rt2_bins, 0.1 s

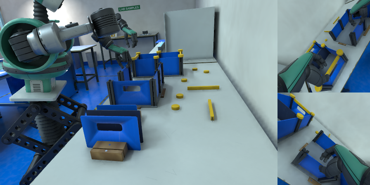R 416 105 940, 8 -5 -100, 94 -32 9, 15, tips 15 32 124, 24 62 126, 6 62 125, -10 40 65, -22 40 58. L 501 432 1008, 0 -1 -100, -70 71 0, 26, tips 15 -26 124, 23 -67 126, 6 -67 125, -10 -40 66, -21 -39 59. Base. Camera 344 -993 1184, 11 93 -35, 98 -16 -10

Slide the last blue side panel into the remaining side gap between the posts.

0 130 118 141 128 128 136 208 128 127 129 128 129 128 129 129 128 128 128 128 128 128 128 128 128 128 128 128 128 186 128 128 128 128 128 128 128 128 128 128 128 128 128 128 128 128 128 128
